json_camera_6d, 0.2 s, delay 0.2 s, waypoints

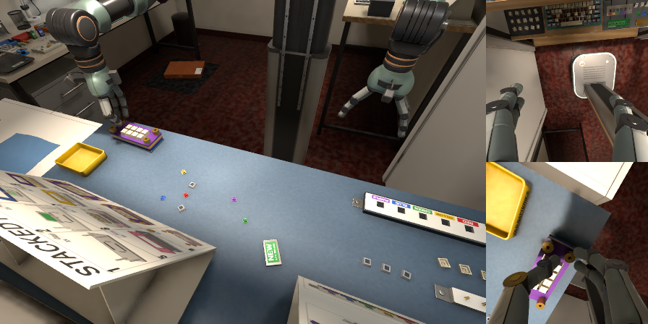R -349 -127 686, 3 67 75, -12 -74 66, 20, tips 0 -19 145, 12 18 147, -12 18 147. L 335 -108 631, 3 66 75, -87 -35 34, 126, tips 0 75 145, 12 -74 147, -12 -74 147. Base. Camera 471, -3 -67 -75
{"right": {"position": [-0.349, -0.127, 0.686], "rotation": [-0.992, 0.113, -0.057, -0.122, -0.738, 0.664], "gripper": 0.020, "thumb": [0.000, -0.019, 0.145], "index": [0.012, 0.018, 0.147], "middle": [-0.012, 0.018, 0.147]}, "left": {"position": [0.335, -0.108, 0.631], "rotation": [-0.491, 0.664, -0.564, -0.870, -0.353, 0.343], "gripper": 0.126, "thumb": [0.000, 0.075, 0.145], "index": [0.012, -0.074, 0.147], "middle": [-0.012, -0.074, 0.147]}, "base": [0.000, 0.000, 0.000]}

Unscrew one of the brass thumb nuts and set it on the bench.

{"right": {"position": [-0.349, -0.125, 0.689], "rotation": [-0.992, 0.113, -0.057, -0.122, -0.738, 0.664], "gripper": 0.020, "thumb": [0.000, -0.019, 0.145], "index": [0.012, 0.018, 0.147], "middle": [-0.012, 0.018, 0.147]}, "left": {"position": [0.335, -0.108, 0.631], "rotation": [-0.491, 0.664, -0.564, -0.870, -0.353, 0.344], "gripper": 0.126, "thumb": [0.000, 0.075, 0.145], "index": [0.012, -0.074, 0.147], "middle": [-0.012, -0.074, 0.147]}, "base": [0.000, 0.000, 0.000]}
